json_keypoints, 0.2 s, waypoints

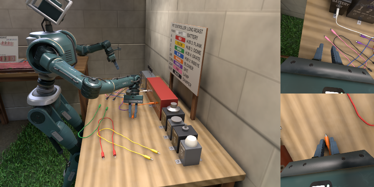R 488 -294 15, -10 -39 -91, -97 24 0, 20. L 437 313 136, 41 0 -91, 0 -100 0, 26. Base. Camera 369 -1261 579, 15 90 -40, 99 -16 1
{"right": {"points": [500.1, -246.4, 125.0, 507.6, -298.4, 15.4, 469.2, -288.8, 15.3]}, "left": {"points": [388.2, 313.1, 245.4, 437.2, 289.7, 135.9, 437.1, 336.0, 135.7]}, "base": [0.0, 0.0, 0.000]}

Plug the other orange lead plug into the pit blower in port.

{"right": {"points": [500.1, -246.1, 125.4, 498.2, -295.9, 15.8, 478.8, -291.0, 15.7]}, "left": {"points": [388.2, 313.2, 245.4, 437.2, 289.7, 135.8, 437.1, 336.1, 135.7]}}
